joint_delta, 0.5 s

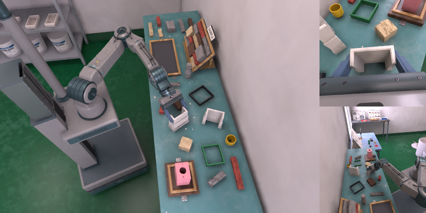R joints -43 84 -97 129 90 46 168, 457 -274 90, 16 -70 -69, -98 -22 0, 85. Torso joints 437. Base. Camera 192 -749 1019, 18 51 -84, 92 -39 -4

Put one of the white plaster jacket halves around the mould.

R508468467493468510480490 B500500500
